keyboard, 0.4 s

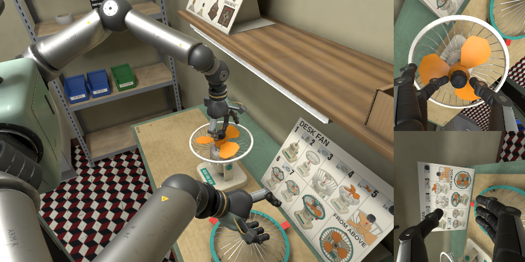R 116 593 402, 75 64 19, -54 75 -40, 64, tips 0 -41 145, 23 40 147, 0 40 147, -23 40 146. L 25 603 764, 0 100 -1, -56 -1 -83, 39, tips 0 29 145, 23 -85 142, 0 -28 146, -23 -91 138. Base. Camera 850, -6 61 79, 100 10 0

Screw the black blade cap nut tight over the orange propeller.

L> q14 z3 index 0 -9 -7 middle 0 1 0 ring 0 -2 -2
